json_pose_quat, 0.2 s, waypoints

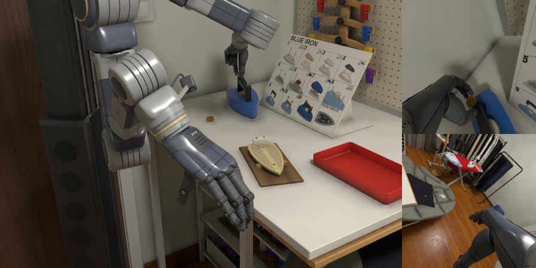R 302 -420 1040, 0 0 -100, 94 -34 0, 96, tips 15 -12 123, 21 106 124, 4 106 125, -13 107 122, -28 104 102. L 262 635 949, 0 -1 -100, 32 -95 0, 30, tips 15 -24 124, 24 -70 126, 6 -70 125, -10 -41 63, -22 -39 57. Base. Camera 394 -1030 1441, -16 90 -41, 99 16 -4
{"right": {"position": [0.302, -0.420, 1.040], "rotation": [0.001, 0.819, 0.574, 0.001], "gripper": 0.096, "thumb": [0.015, -0.012, 0.123], "index": [0.021, 0.106, 0.124], "middle": [0.004, 0.106, 0.125], "ring": [-0.013, 0.107, 0.122], "little": [-0.028, 0.104, 0.102]}, "left": {"position": [0.262, 0.635, 0.949], "rotation": [0.002, 0.986, 0.164, -0.002], "gripper": 0.030, "thumb": [0.015, -0.024, 0.124], "index": [0.024, -0.070, 0.126], "middle": [0.006, -0.070, 0.125], "ring": [-0.010, -0.041, 0.063], "little": [-0.022, -0.039, 0.057]}, "base": [0.000, 0.000, 0.000]}

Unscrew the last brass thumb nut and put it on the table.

{"left": {"position": [0.263, 0.635, 0.949], "rotation": [0.002, 1.000, -0.008, -0.002], "index": [0.024, -0.069, 0.126], "ring": [-0.010, -0.041, 0.065], "little": [-0.022, -0.040, 0.058]}}
